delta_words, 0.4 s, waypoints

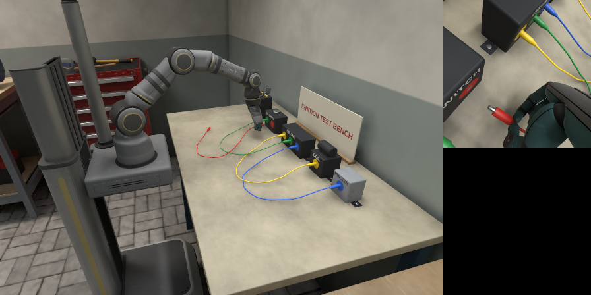R 140 502 1110, 1 86 50, 14 50 -86, 0, tips 14 30 91, 16 44 92, 6 38 52. Base. Camera 535, -2 47 88, 100 3 0

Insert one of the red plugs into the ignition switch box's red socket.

R right 22 away 2 tipnear 1 cw 2 tipleft 3t502506497i501495497m500500500 B500500500
